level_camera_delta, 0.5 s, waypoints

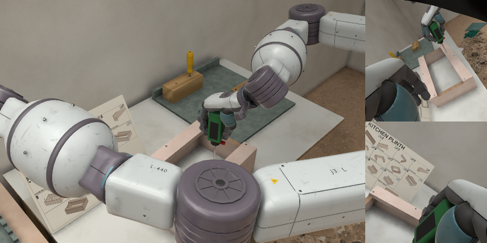R 98 770 888, -6 100 5, -73 -7 68, 33, tips 7 31 151, 34 81 154, 10 89 155. L -252 670 657, -1 100 0, -59 0 -81, 51, tips 21 -22 153, 30 -93 155, 6 -93 155. Base. Camera 1078, 0 63 77, 100 0 0

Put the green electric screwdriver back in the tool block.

R524529479500505499484t508539486i497482494m498478492 L500501501500500500501t500500500i500500500m499500500 B500500500
